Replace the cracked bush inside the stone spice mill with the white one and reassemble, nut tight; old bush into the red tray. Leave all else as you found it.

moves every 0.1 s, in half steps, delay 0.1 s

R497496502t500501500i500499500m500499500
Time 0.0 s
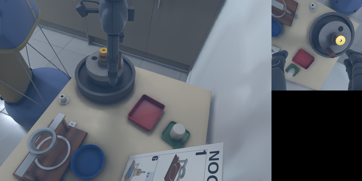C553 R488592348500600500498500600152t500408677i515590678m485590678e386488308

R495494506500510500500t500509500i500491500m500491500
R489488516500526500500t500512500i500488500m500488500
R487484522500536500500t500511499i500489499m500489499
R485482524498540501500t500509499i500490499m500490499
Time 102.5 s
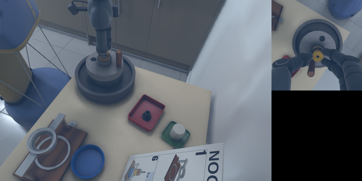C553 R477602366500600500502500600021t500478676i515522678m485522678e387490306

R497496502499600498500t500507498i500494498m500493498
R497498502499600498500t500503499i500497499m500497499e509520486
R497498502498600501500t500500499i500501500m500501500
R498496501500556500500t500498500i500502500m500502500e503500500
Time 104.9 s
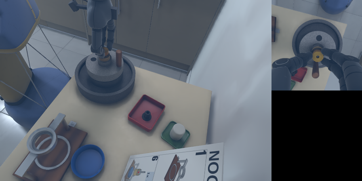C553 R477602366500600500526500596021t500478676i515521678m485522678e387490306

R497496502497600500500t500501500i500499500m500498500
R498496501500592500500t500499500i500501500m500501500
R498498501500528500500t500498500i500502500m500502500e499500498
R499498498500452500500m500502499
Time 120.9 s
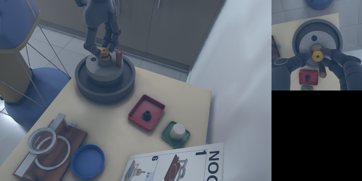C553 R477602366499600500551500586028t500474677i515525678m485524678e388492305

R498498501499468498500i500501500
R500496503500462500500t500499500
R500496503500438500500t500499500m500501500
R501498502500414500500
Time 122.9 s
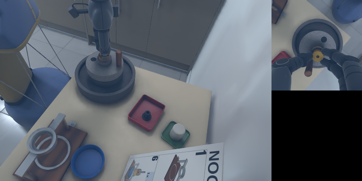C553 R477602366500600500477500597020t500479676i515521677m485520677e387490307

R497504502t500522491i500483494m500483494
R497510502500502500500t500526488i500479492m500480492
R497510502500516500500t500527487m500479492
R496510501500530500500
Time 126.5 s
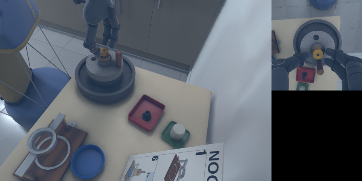C553 R477597366501600500545500589041t500468677i515531678m485531678e386491305

R498428504e472448539
R500444503498500501500e475452539
R498460501
R498480501
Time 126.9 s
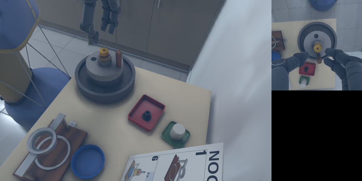C553 R477583366501600500545500589040t500468677i515531678m485531678e380481312

hold
hold
R497498502
hold
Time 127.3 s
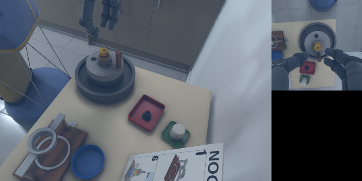C553 R477581366500600500545500589040t500468677i515531678m485531678e379480313

R497498502
hold
R497498502
hold
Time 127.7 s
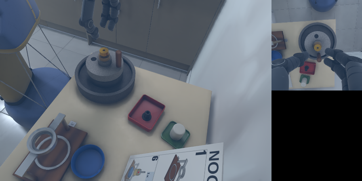C553 R477581366500600500545500589040t500468677i515531678m485531678e379480313

hold
hold
hold
hold
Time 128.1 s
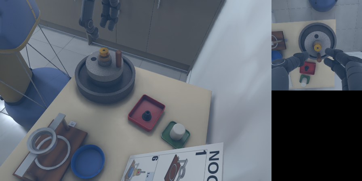C553 R476581366500600500545500589040t500468677i515531678m485531678e379480313

done
